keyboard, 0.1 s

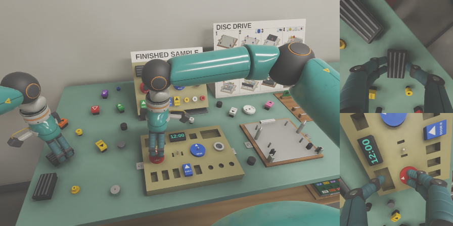R -28 466 379, -1 100 -3, -4 -3 -100, 46, tips 0 -33 145, 12 30 145, -12 30 146. L -327 490 365, 0 100 1, -79 0 61, 35, tips 0 27 145, 12 -25 147, -12 -26 147. Base. Camera 1319, 1 67 74, 100 -1 0

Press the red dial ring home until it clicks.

R> a1 r10 s1 k1 z9 middle 0 1 1 L> d2 r14 e1 x15
